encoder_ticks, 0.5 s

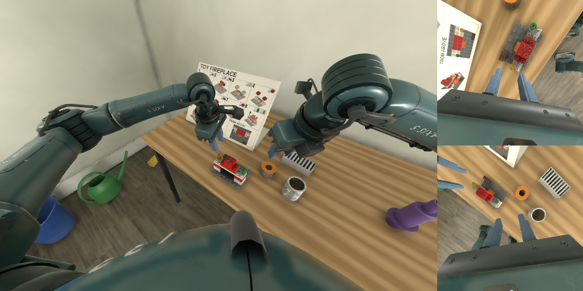R joints 83 40 -67 130 -101 100 65, 385 -107 221, 32 12 -94, 35 -94 0, 35. L joints 76 30 -73 101 -104 89 -40, 479 65 139, 14 -18 -97, -94 28 -19, 35. Torso joints 311. Base. Camera 110 11 502, 70 10 -71, 14 -99 0
2990,2507,1289,3527,899,3187,2785,35,2916,2393,1212,3198,868,3056,1596,35,311,0,0,2048

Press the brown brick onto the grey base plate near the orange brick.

2990,2507,1289,3527,899,3187,2785,34,2990,2533,1292,3474,918,3173,1879,35,311,0,0,2048
